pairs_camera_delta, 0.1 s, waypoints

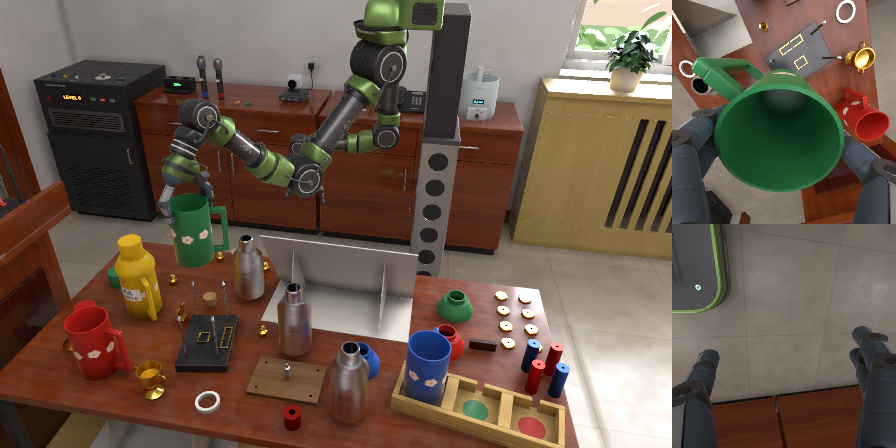R -129 -114 2101, -23 83 51, -97 -21 -9, 126, tips 0 -75 146, 12 74 147, -12 74 147. L -360 -29 1216, -1 86 52, -62 40 -68, 87, tips 0 49 145, 12 -55 147, -12 -54 147. Base. Camera 1746, 1 -85 -52

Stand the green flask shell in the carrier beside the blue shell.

R: position x=+0 y=+0 z=+0 rotation rx=-0.2 ry=+0.1 rz=+0.4 index index_x=+0 index_y=+0 index_z=+0 middle middle_x=+0 middle_y=+0 middle_z=+0 | L: position x=+1 y=+0 z=-1 rotation rx=+0.4 ry=+0.3 rz=+0.4 grip=-14 thumb thumb_x=+0 thumb_y=-37 thumb_z=-7 index index_x=+0 index_y=+32 index_z=-2 middle middle_x=+0 middle_y=+32 middle_z=-2 | base forward=-24 left=-11 turn_left=+6.0
